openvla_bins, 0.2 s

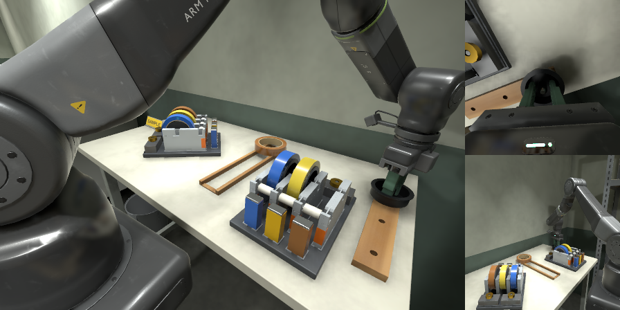R 359 83 492, -1 88 47, 83 -25 50, 28. Base. Camera 331, 1 -89 -46

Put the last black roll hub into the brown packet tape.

128 128 128 128 128 128 0 128 128 128
